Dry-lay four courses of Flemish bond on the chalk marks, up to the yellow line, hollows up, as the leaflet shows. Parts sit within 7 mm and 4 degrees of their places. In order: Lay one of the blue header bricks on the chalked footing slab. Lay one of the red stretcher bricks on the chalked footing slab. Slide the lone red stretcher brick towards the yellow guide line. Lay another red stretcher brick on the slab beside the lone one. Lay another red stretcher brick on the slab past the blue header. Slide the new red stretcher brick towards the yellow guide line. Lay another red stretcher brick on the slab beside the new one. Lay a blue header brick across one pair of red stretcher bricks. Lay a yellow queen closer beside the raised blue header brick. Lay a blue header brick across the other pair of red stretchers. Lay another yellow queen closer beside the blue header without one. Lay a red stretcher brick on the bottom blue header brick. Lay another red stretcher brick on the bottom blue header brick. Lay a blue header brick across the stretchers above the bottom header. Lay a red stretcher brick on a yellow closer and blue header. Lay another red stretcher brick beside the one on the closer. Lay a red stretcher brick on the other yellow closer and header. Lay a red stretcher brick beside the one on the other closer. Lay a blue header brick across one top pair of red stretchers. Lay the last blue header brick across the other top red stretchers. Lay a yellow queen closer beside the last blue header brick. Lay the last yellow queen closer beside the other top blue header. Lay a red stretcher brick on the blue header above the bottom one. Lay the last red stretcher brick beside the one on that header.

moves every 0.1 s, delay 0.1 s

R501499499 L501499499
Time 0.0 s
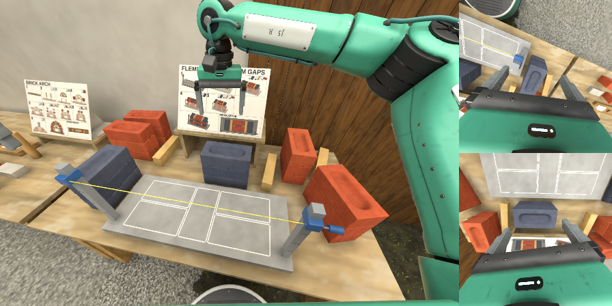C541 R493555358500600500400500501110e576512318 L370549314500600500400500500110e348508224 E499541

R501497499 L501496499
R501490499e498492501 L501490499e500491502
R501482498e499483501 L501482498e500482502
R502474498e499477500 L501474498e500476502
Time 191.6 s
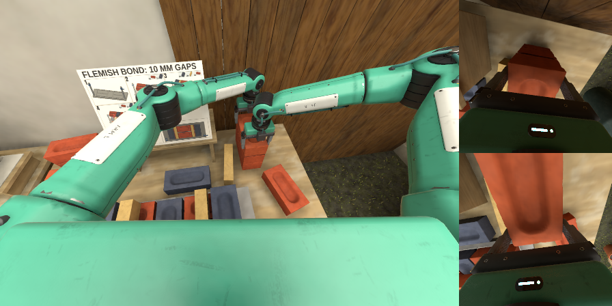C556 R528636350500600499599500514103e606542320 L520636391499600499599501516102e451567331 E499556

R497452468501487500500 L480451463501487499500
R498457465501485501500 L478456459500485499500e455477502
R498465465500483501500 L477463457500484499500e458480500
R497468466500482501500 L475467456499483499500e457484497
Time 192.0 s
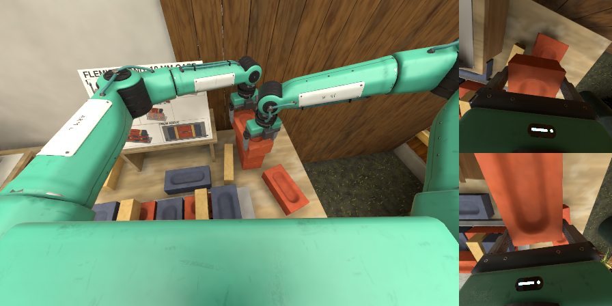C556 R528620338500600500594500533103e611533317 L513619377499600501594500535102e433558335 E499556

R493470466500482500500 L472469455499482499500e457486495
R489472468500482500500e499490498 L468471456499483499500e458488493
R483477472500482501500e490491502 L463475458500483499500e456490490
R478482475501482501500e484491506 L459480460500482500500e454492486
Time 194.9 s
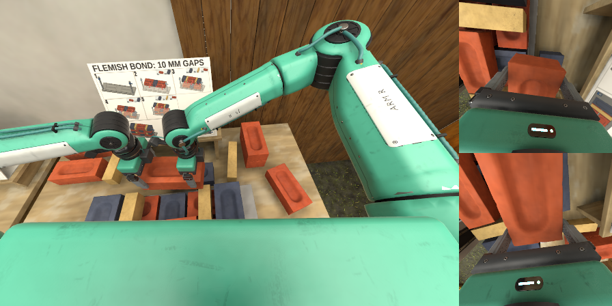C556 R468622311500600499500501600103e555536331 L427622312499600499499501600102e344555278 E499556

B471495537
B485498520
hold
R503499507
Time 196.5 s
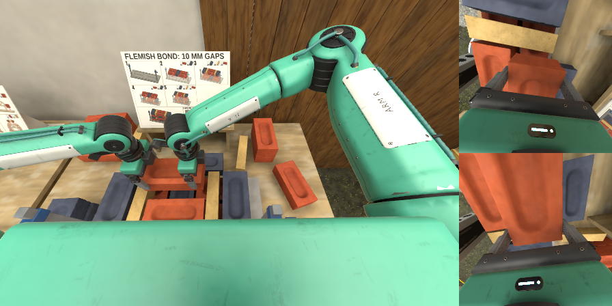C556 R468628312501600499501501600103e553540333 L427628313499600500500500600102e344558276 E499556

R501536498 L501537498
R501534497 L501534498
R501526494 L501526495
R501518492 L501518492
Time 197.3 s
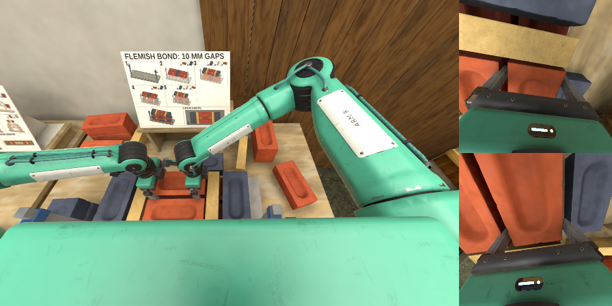C556 R468648311500600500501500600106e548553334 L426648312499600500500500600105e346566279 E499556

hold
R501500499
hold
hold
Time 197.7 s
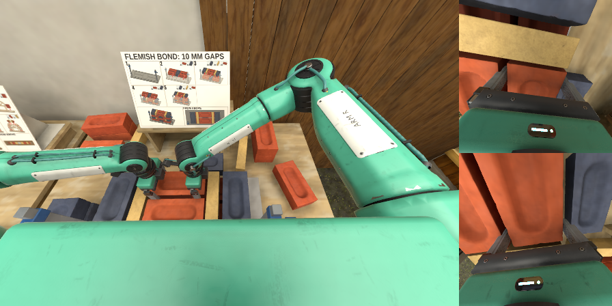C556 R468649311500600499501501600106e549553334 L426649312499600500500500600105e346565279 E499556

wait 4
R502499499 L502498499
R503499499
hold
hold
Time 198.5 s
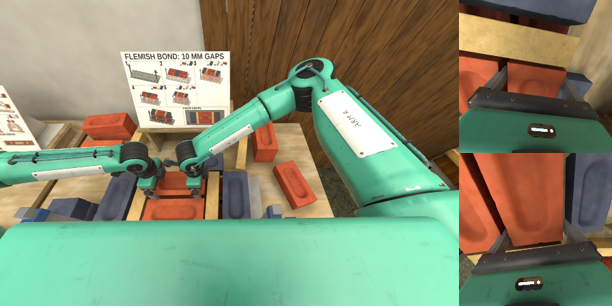C556 R469649311500600499501501600106e549553334 L427648312498600500500500600105e346565280 E499556

L501499499
R500496499 L501496499
R501483499 L501483499
R502468501 L502468501
R504463510 L504463510
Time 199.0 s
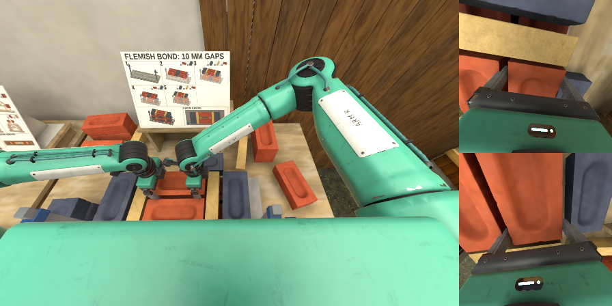C556 R469644311500600499501501600106e551549334 L427644311499600500500500600105e345563279 E499556

R507468521500500500505e515479500 L507469522500500500505
R511478536 L512478537
R514488546 L515488546
R517498549 L517497549
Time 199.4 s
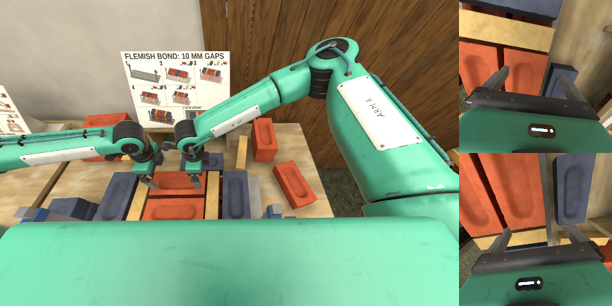C556 R471633320500600499501501600110e556543334 L429633321499600500500500600110e348560284 E499556

R518505548 L517505548501499500500e525502536
R518516543 L518515543
R517525537 L518524537501500500500
R517532527 L516531527
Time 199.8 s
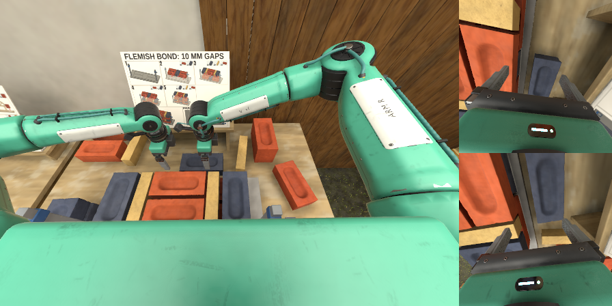C556 R479637341500600499501501600110e566548334 L437637342499600500499500600110e360563301 E499556

R514531516 L514531517
R510524508 L510525508
R507517504 L507518504
R504511502 L504510502
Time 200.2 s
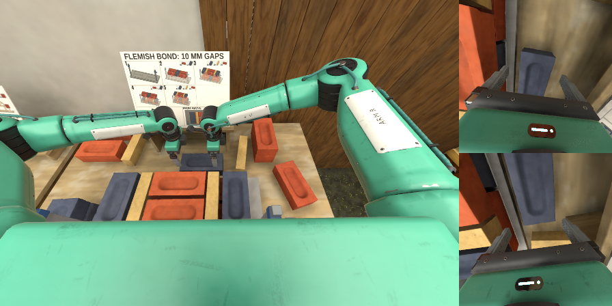C556 R484648347500600499501501600110e567554334 L442647348499600499500501600110e365568305 E499556

R504508501 L504507501501501500500
hold
hold
hold
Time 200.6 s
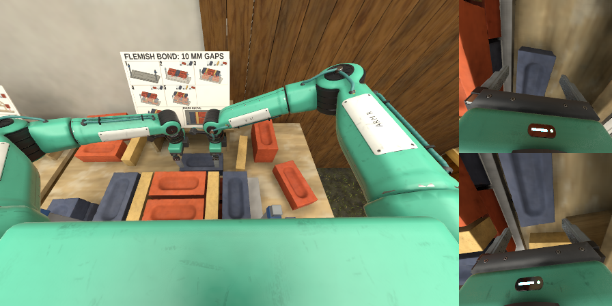C556 R485652348500600499501501600110e568556334 L444651350499600500501500600110e367570306 E499556

R500506499 L500506499
R500516499 L500515499e503505502
R500527499 L500527499500499500500e506511503
R500533499 L500533500e507516502
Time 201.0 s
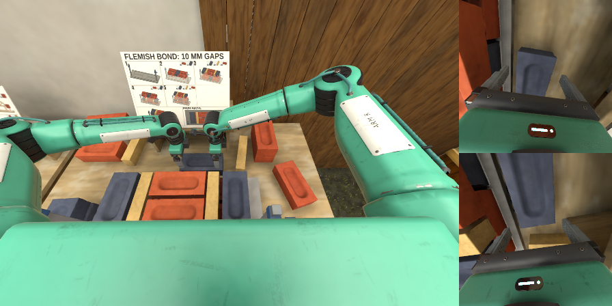C556 R485655348500600499501501600110e567558334 L443654350499600500501500600110e367571307 E499556

R500532500 L501533499e508515503
R501526499 L501525499e507511503
R501519499 L501518499e505511501
R501511499501500500500 L501511499e503508500
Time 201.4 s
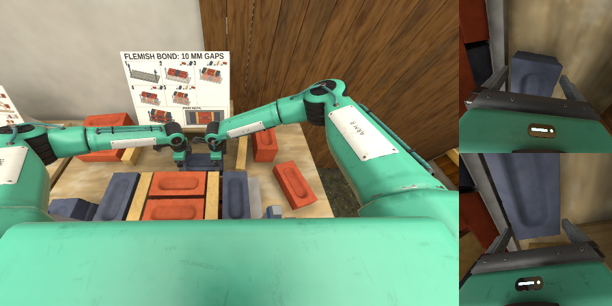C556 R485669348500600499501501600110e564568333 L443668350499600500500500600110e370578307 E499556

R501505499 L501505499
L501501499
hold
R501499499500500500460 L501499499500500500460
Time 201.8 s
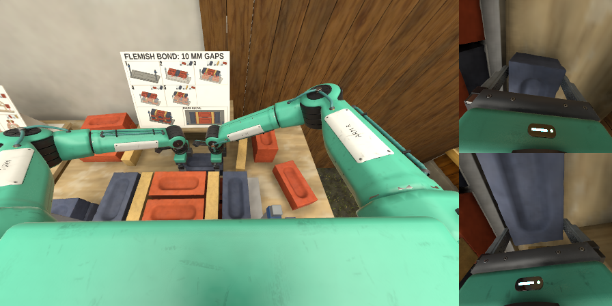C556 R485672348500600500501500600110e563569333 L443671350499600500500500600110e370579307 E499556

R501499499500500500460 L501499499500500500460
R500499499500500500460 L501499499500500500460
R500499498500500500490 L500499499500500500490
R500499498500500500490 L500499499500500500490
R500499498500500500490 L501499499500500500490
hold
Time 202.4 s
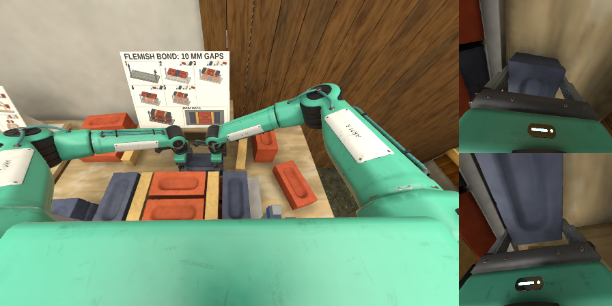C556 R485672348501600500501500600103e563568333 L443671350499600500500500600102e370579307 E499556

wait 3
R500491498 L500490499
R500480497 L500480498
R500463496500500500500e505475503 L500462498
R499447492500501500500 L499446495501501500500
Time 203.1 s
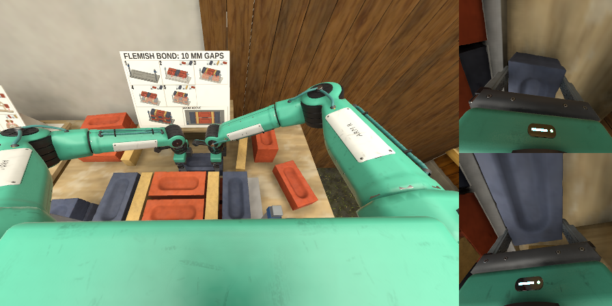C556 R485668347501600499501501600103e564563332 L443667349499600500500500600102e369575306 E499556

R498440490500503500500 L498439495501503500500
R497440489500505500500 L496439498501505500500e490472496
R496442490500507501500 L496441502501507500500e492473497
R494442490500509501500 L495441505501509501500e494474498
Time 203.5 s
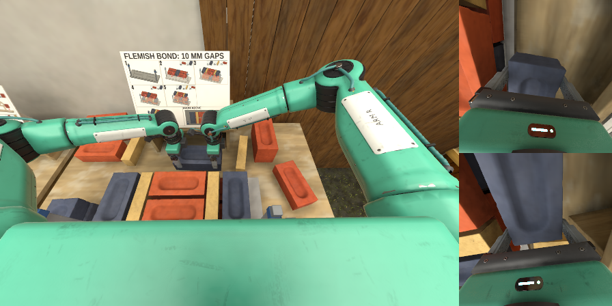C556 R484648345501600499506500600103e567552334 L442647348500600500504500600102e364568304 E499556

R493446486500512501500 L495445506501513501500e495477498
R492453481500516500500 L496452505501516500500e496478498
R491464475500517500500 L497463501501518500500e497483498
R491474470500518501500 L498473496501518501500e499490499
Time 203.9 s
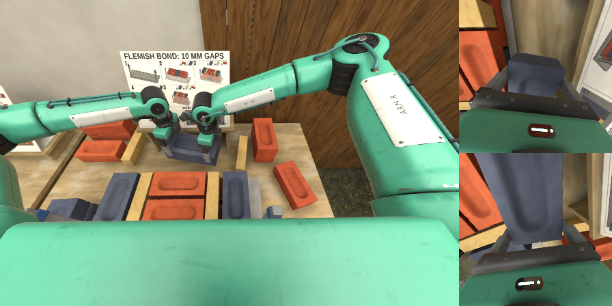C556 R480626338501600500528500596103e566537332 L440625350500600500526500596102e361556302 E499556

R490483466500518501500 L500481492500518501500e499494499
R490486466500518500500 L501485491500518501500e499494499
R489488465500518500500 L501487490501518500500e499495498
R488490465500517500500 L502489488501518500500e499497498
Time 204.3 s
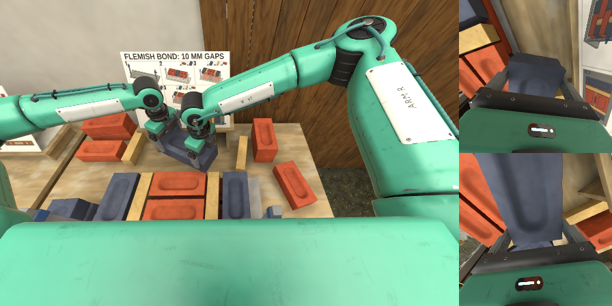C556 R476621327500600500550500586103e563534332 L439620347500600500549500587102e360555301 E499556

R487490465500517500500 L503489487500518500500e498496498
R487490465500518500500 L504489487500518501500e499496499
R486491466500518500500 L505489486500518501500e499495500
R486491466500518500500 L505490485501518501500e499496499
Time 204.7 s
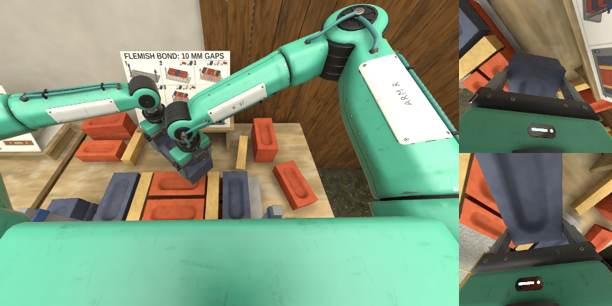C556 R470618313500600500572500569103e555530331 L440617342500600500571500571102e359553300 E499556

R485491467500518500500 L506490484500518500500e499497499
R484491468499518500500 L506490484500518500500e501497500
R484491469499518500500 L507489484500518500500e500498500
R483491469500518500500 L507489482501518500500e500498499
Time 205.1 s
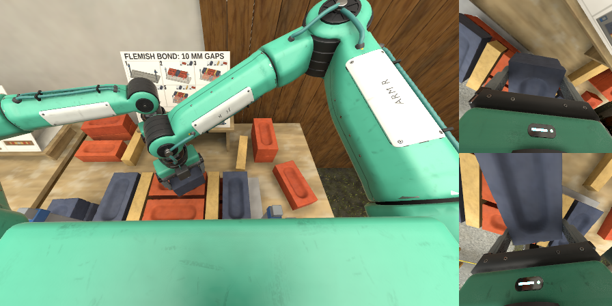C556 R462615299500600500590500544103e541526329 L442614336500600500589500545102e358552299 E499556

R483491470500518500500 L507489481501518500500e500497499
R482491471500518500500 L508490481500518500500e500494500
R484491474499517500500 L508490482500517500500
R485492477499515500500 L508490483500516500500
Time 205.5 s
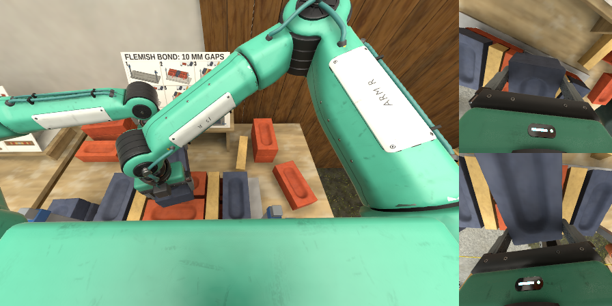C556 R454613288500600501598500518103e530524325 L445612328500600500598500519102e358551299 E499556

R489493482499512500500 L507491486500512500500
R492494485500508500500 L505492489500509500500
R495494490500505500500 L504493493500506500500
R497495493500503500500 L503493495
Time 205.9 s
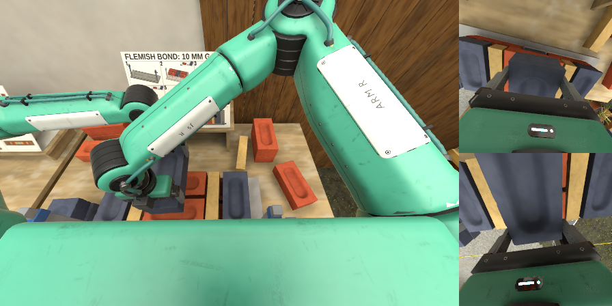C556 R449612283500600501600500502103e525522323 L447611323500600500600500504102e358551299 E499556

L503494498501502501500
hold
R501496498 L502495500500500500500
hold
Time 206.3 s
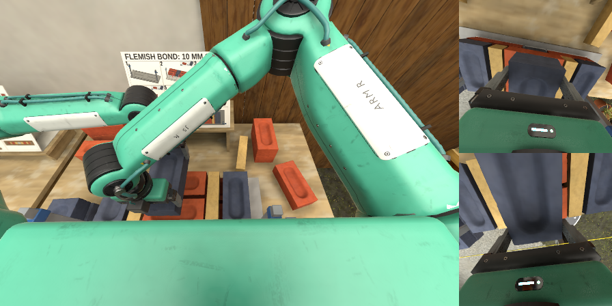C556 R448612281500600501600500498103e523522322 L447611322500600501600500500102e358550299 E499556

hold
R501504498 L502503500
R501512498 L502512500
R500524498 L501523500
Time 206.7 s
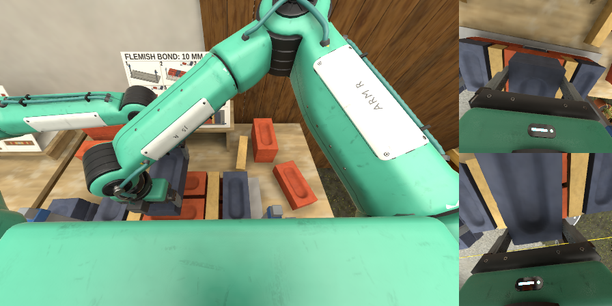C556 R448613281500600501600500498103e523522322 L447611322500600500600500500102e358551299 E499556

R500530498 L501529500501500501500
R500528495500499500500e493529504 L501528497
R501521492e497535507 L502520494e500509502
R502513485e497534506 L502512487e499505500
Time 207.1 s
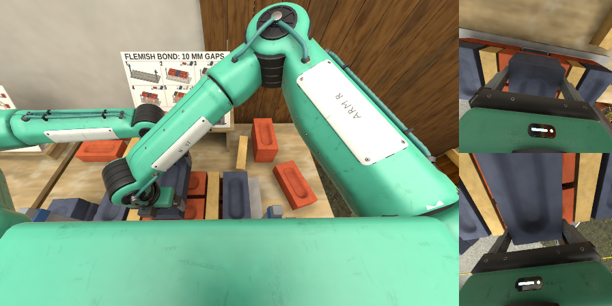C556 R448625281500600501600500498103e520530323 L447624321500600501600500500102e359557299 E499556

R502507481e496530503 L502506482e498504497
R501505484e498526503 L501504486e498503498
R501509492499499500510e501522503 L501508494500500500510
R501506498499499500503 L502505499500500500503
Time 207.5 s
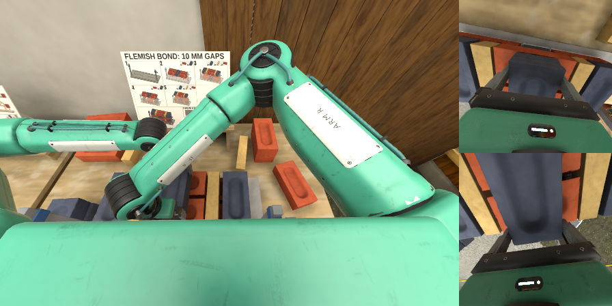C556 R448631276500600501600500498103e518544325 L447630316500600501600500500104e358560299 E499556

R502502500
hold
hold
hold
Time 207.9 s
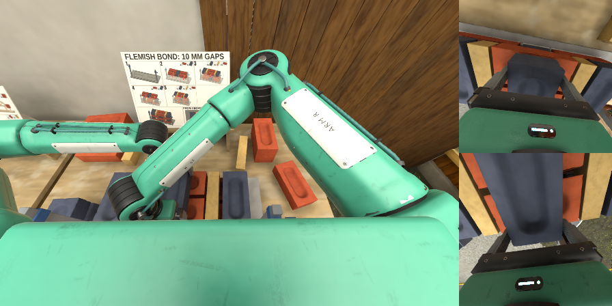C556 R447632275500600501600500499106e518545325 L447631316499600501600501500105e358560299 E499556

hold
hold
R501483499 L500483499
R502467501 L501467501500499500500
R505463509500498500500 L503463509500498500500
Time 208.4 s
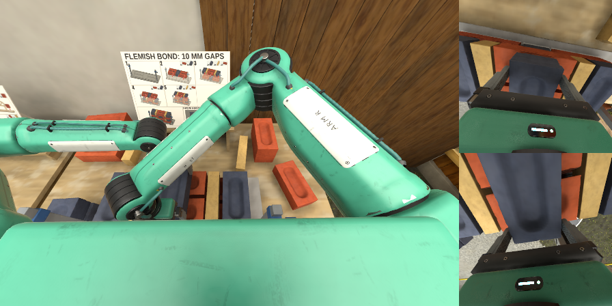C556 R447628275500600500600500499106e519544325 L447627316500600501600500500105e358559299 E499556

R510469520500496500505 L505470520500496501505
R516479535500494500500 L508479534500494501500
R521489544500493500500 L511488542500493500500
R524496547500493500500 L513495546500493500500e519496521
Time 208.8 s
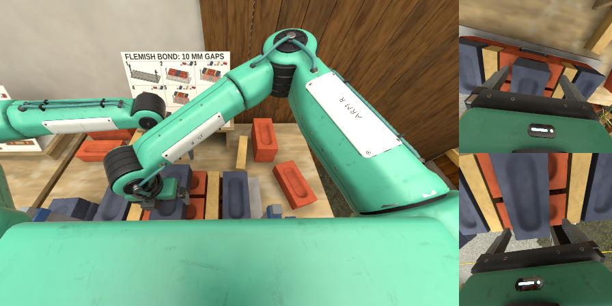C556 R452617286500600500600500506110e528538328 L449616327499600501600501507110e360554302 E499556

R523499546500493500500 L513499545500492500500e520497521
R521501541500493500500 L513501540500493500500
R518502534501494500500 L511502533501494500500
R514501525501496500500 L508502524501496500500
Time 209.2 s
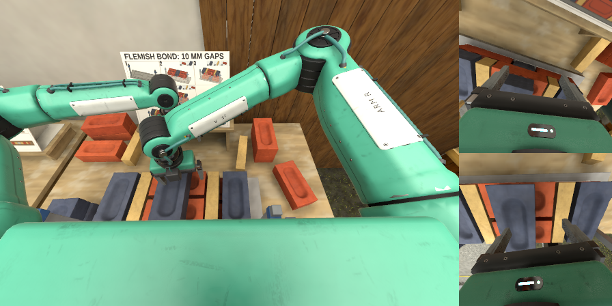C556 R462617306500600500599500517110e547538332 L454616346499600500598501518110e370553311 E499556

R510500518500497500500 L505501517501497500500
R506500511500498500500 L504500510
R505500507 L503499506500499500500
L502499503
